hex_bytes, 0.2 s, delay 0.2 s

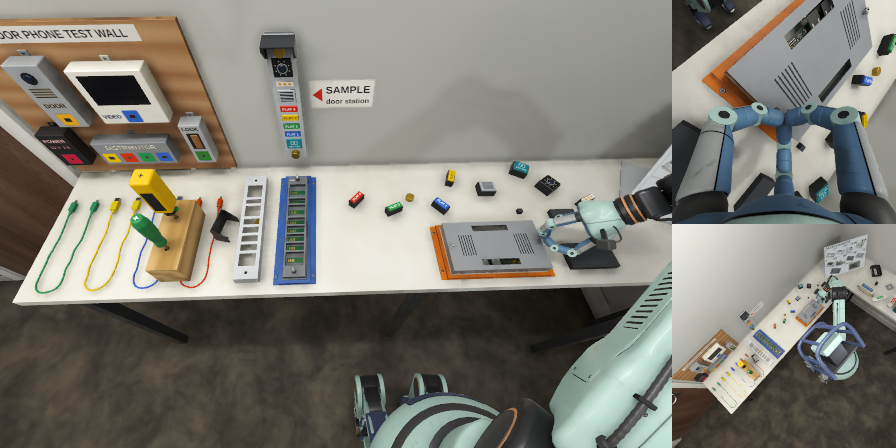R 497 631 346, -58 81 5, -34 -30 89, 2, tips 0 -9 132, 8 5 133, -7 4 132. Base. Camera 682, 0 85 52, 100 0 0

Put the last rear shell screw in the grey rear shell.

8057F37F78D16BA807FFF800800800800800800800800800800800800
